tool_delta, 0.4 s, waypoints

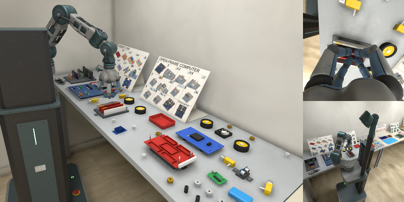R -214 474 1187, -1 100 1, 99 0 11, 15, tips 0 -18 155, 15 0 154, 0 15 154, -15 0 154. Base. Camera 558, 2 39 92, 100 -5 0

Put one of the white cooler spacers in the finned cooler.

R338525505499499528514t500495502i509500504m500509503r492500504 B500500500
